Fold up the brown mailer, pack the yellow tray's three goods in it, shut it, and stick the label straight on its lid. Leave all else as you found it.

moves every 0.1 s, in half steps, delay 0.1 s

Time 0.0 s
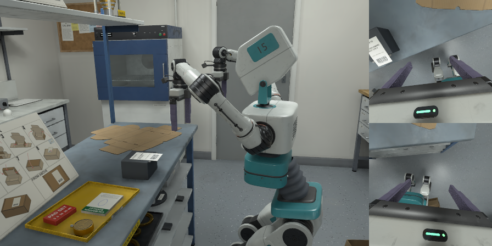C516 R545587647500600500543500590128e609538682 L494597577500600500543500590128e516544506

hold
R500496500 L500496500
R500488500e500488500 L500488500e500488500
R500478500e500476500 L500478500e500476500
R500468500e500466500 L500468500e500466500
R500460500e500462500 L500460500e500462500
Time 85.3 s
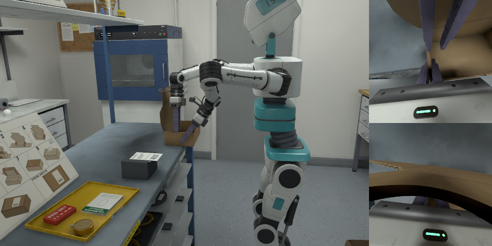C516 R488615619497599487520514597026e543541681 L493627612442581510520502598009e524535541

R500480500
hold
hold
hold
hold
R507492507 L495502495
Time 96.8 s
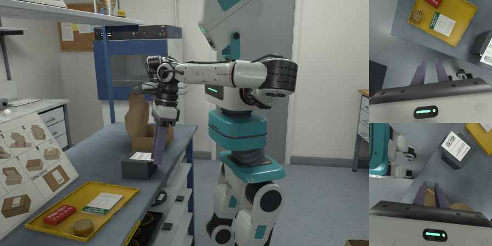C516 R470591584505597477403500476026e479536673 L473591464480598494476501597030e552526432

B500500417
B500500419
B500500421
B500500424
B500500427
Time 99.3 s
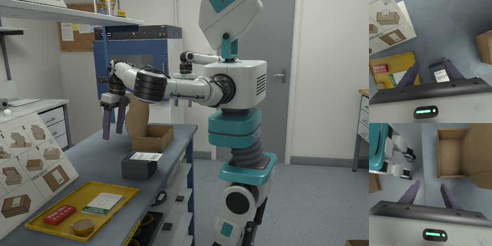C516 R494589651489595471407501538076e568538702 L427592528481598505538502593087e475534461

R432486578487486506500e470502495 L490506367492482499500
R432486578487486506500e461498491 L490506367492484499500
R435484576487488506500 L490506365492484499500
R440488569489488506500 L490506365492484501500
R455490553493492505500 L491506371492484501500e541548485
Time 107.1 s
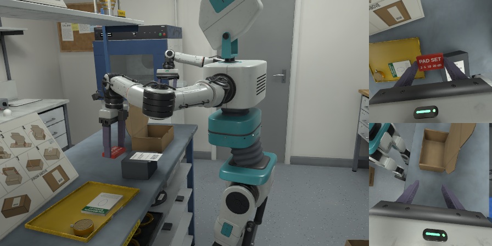C516 R471584678490588454402500522076e550540698 L434604519492600500531502595085e480543455

R500500500 L575504624504492503500e439456565
L575502624504494503500e434452582
L570502625504494501500e432450602
L566502627504494501500e435454621
L558502629504496501500e445458635
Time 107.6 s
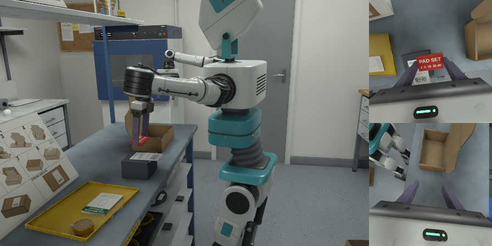C516 R471584678490588454402500522076e550540698 L451604548487599501525502597085e463530476

L547504631e456466643
L537502634502498498500e470476645
L532502635e484486645
L530502635e497494639
L530502635e508500633
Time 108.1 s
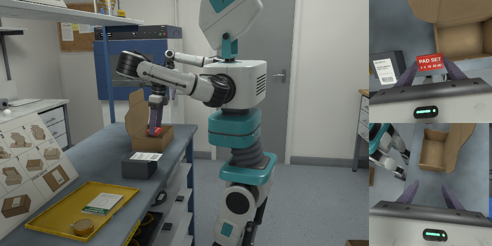C516 R471584678490588454402500522076e550540698 L464604586485599502521501598085e453522514

L529504632e517508627
L526508626503500496500e525516618
L514520610503502494500e524526597
L500538587501502492500
L488554559500500490500
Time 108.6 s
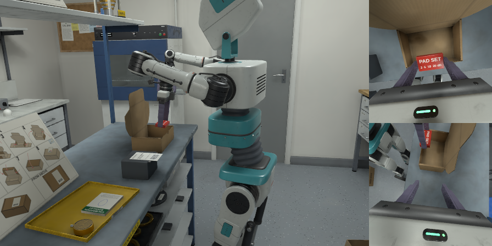C516 R471584678490588454402500522076e550540698 L470606619488599502522501598085e458524547

L482568536500500488500
L485574520500500490500
L490572509499500492500
L495562503501500494500
L498550502501500494500e499524504
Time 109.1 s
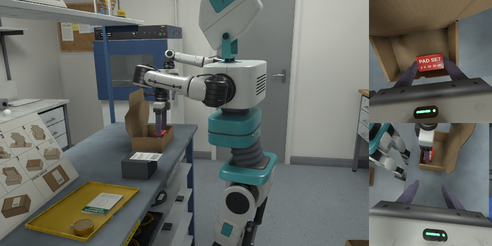C516 R471584678490588454402500522076e550540698 L467621628496600500522501598085e459539555

L498534502e501518506
L500520502500500498500e501510504
L500510500e500508502
hold
hold
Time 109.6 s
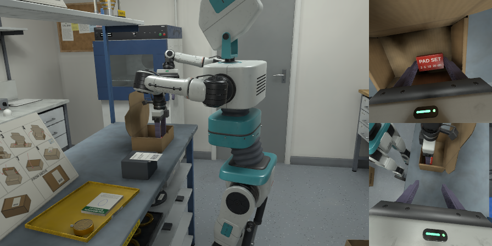C516 R471584678490588454402500522076e550540698 L466631628500600500522500598085e458543556

hold
L500502500500500500512
hold
hold
hold
L500500500
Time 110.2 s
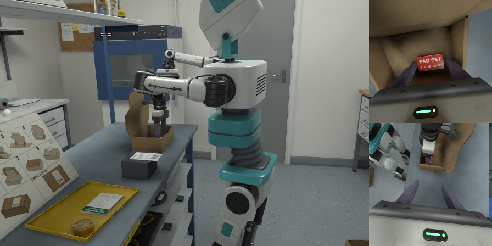C516 R471584678490588454402500522076e550540698 L466631628500600500522500598097e458544556

hold
L500496500
L500488500
L504468499500500502500
L511440498501500506500
L516420488503500509500
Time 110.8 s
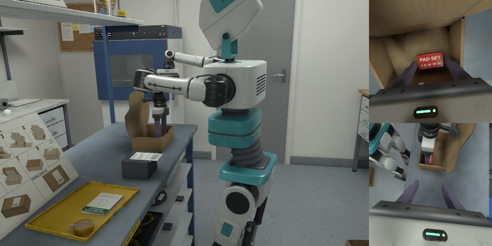C516 R471584678490588454402500522076e550540698 L467626628499600500522500598097e458542556

L519412473502498511500e499430471
L507420444502494511500
L493438410501492506500
L477456381500490500500
L468466365498488498500e478476367
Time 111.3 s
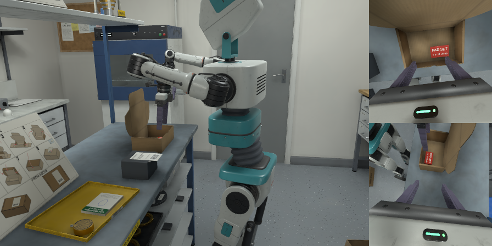C516 R471584678490588454402500522076e550540698 L468606613490599503517499598097e456526543

L467476359499486496500e487484356
L467484357499486496500e498496352
L465492354496486497500e510508354
L463500354496486497500e525520352
L463506354497486495500
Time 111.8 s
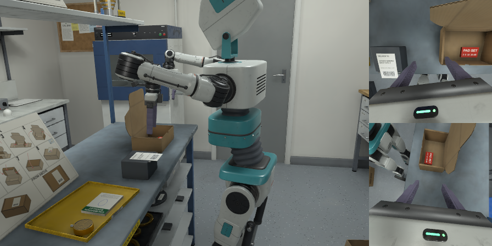C516 R471584678490588454402500522076e550540698 L460601579492600502506498600097e454523504

L464508352499486496500
L464508352498486498500
L464508352496486497500
L464508352497484495500
L464508352497484495500
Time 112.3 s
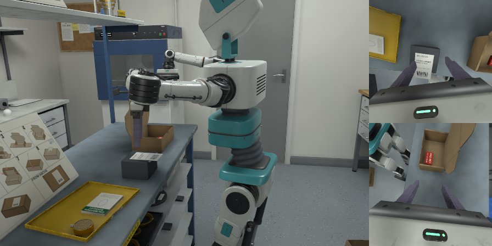C516 R471584678490588454402500522076e550540698 L449602536495600501492498600097e470536465

L464508352496486497500
L464508352496486497500
L464508350498486498500
L464508350498486498500e567546473
L464510350496486497500e547536484
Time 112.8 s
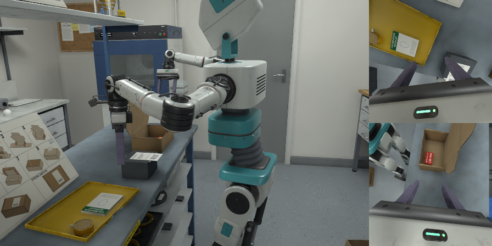C516 R471584678490588454402500522076e550540698 L440604497497600501479498598097e494551447

L464516352496486497500e536528490
L466524352496486497500
L467534355496488497500
L467540357496490497500
L468540363498492500500
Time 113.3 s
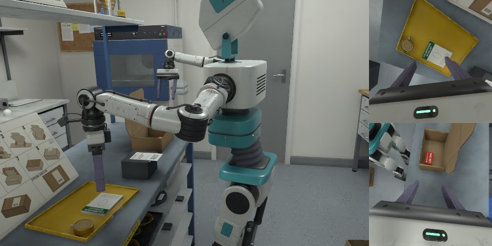C516 R471584678490588454402500522076e550540698 L431610458500600501467499594097e503557444

L474534386496492499500e487492504
L483526418496494499500e485498506
L488514451
L496506477
hold
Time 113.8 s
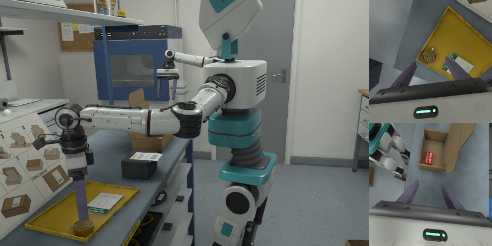C516 R471584678490588454402500522076e550540698 L425616437500600501463499593097e500556445

hold
hold
L498506498500498500466
L498512498500494500500
L500520498500492500500
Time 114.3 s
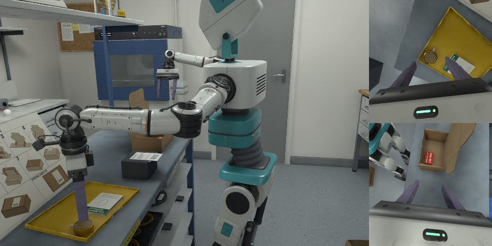C516 R471584678490588454402500522076e550540698 L425617436500600500462500593097e500556445

L500528500500490500500
L500532500500490500500
L500534500500490500500
L500534498
L498530500500496500500
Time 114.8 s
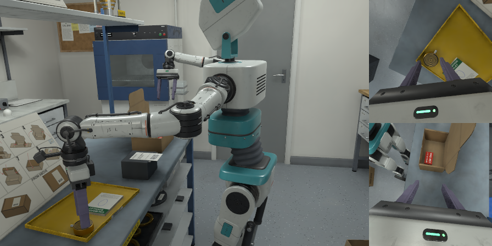C516 R471584678490588454402500522076e550540698 L425624436501600500454500589063e500555445

L500522500
L500514500
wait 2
L500500500
hold
L500500500500500502497
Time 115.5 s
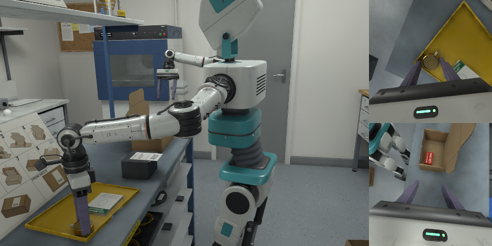C516 R471584678490588454402500522076e550540698 L425629436501600500453500588063e499555445

hold
hold
hold
hold
L500500500500500498497
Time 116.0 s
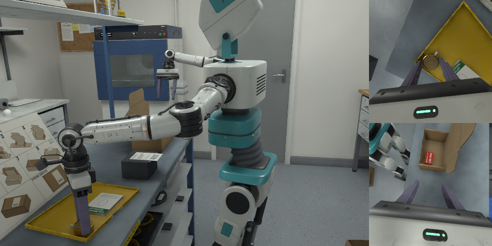C516 R471584678490588454402500522076e550540698 L425629436500600500453500588060e500555445

hold
L500500500500500500497
hold
L502500500500500500497
hold
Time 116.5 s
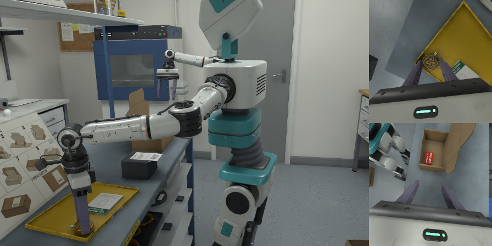C516 R471584678490588454402500522076e550540698 L425629436500600500453500588056e499555445

L500500500
hold
L500496500
L500486500500500500497
L500464502
L501446508500502500500
L505436531500506502500
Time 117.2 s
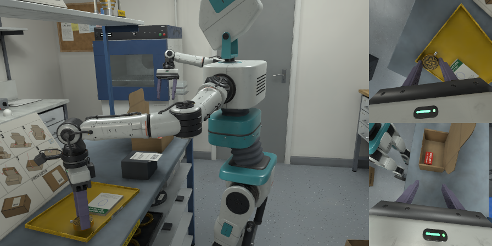C516 R471584678490588454402500522076e550540698 L425624436500600500453500588056e500555445

L512440561500508502500
L518452596500512502500e515512496
L524464624500516502500e506512499
L526468638500518502500e502508500
L527470644502520502500
